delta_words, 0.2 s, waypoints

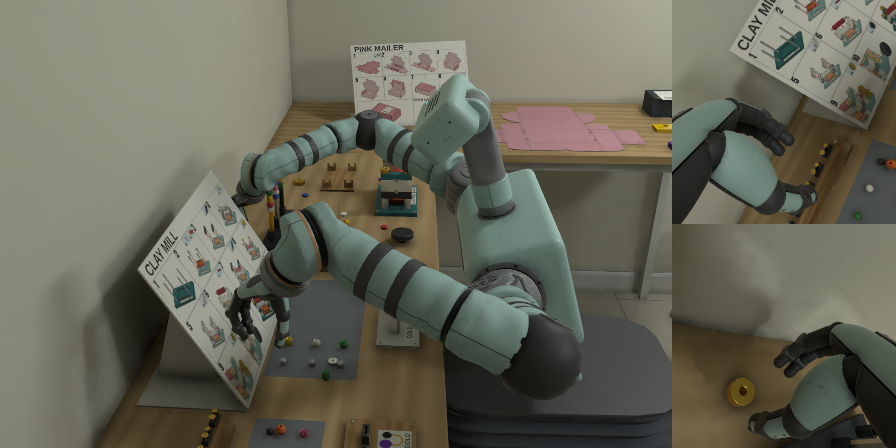R -248 729 1504, 1 100 0, -64 0 77, 46, tips 12 10 105, 20 69 106, 5 69 105. L -113 555 819, 0 100 0, 86 0 -51, 40, tips 12 -13 104, 20 -66 105, 5 -66 105. Base. Camera 783, -1 43 90, 100 2 0

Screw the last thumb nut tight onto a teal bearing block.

R down 9 cw 1 close 1t500500500i500500500m500500500 L right 0 close 1t500500500i500500500m500500500 B500500500
